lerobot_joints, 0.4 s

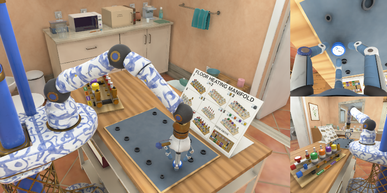R joints 36 53 -27 78 27 55 -115, 402 -441 57, 1 1 -100, 71 71 1, 56, tips 0 -36 147, 31 18 146, -31 18 146. Torso joints 592. Base. Camera -97 -944 801, 47 71 -52, 84 -54 1
{"j1.pos": 36.3, "j2.pos": 53.2, "j3.pos": -27.0, "j4.pos": 78.2, "j5.pos": 27.2, "j6.pos": 55.0, "j7.pos": -114.7, "grip.pos": 39, "thumb_x.pos": 0.0, "thumb_y.pos": -36.0, "thumb_z.pos": 146.5, "index_x.pos": 30.9, "index_y.pos": 18.0, "index_z.pos": 146.3, "middle_x.pos": -30.9, "middle_y.pos": 18.2, "middle_z.pos": 146.5, "t1.pos": 591.6, "forward.pos": 0.0, "left.pos": 0.0, "turn_left.pos": 0.0}

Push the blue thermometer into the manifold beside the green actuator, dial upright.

{"j1.pos": 36.6, "j2.pos": 54.2, "j3.pos": -26.4, "j4.pos": 78.4, "j5.pos": 27.5, "j6.pos": 53.7, "j7.pos": -114.9, "grip.pos": 39, "thumb_x.pos": 0.0, "thumb_y.pos": -36.4, "thumb_z.pos": 146.5, "index_x.pos": 31.0, "index_y.pos": 18.1, "index_z.pos": 146.3, "middle_x.pos": -31.0, "middle_y.pos": 18.4, "middle_z.pos": 146.4, "t1.pos": 591.7, "forward.pos": 0.0, "left.pos": 0.2, "turn_left.pos": 0.0}
